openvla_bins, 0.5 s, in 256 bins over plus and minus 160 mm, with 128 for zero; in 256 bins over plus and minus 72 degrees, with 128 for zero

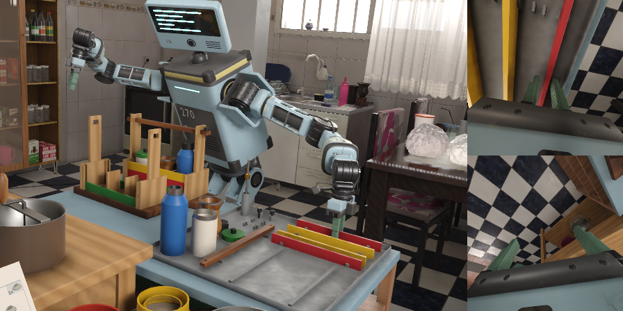R -686 -295 2132, -29 95 13, 38 24 -89, 110. L 329 249 1601, -7 97 23, 57 -15 81, 24. Base. Camera 1397, 7 -97 -23

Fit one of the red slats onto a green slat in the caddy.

128 128 128 128 128 128 255 128 125 127 129 128 128 0 128 128 128
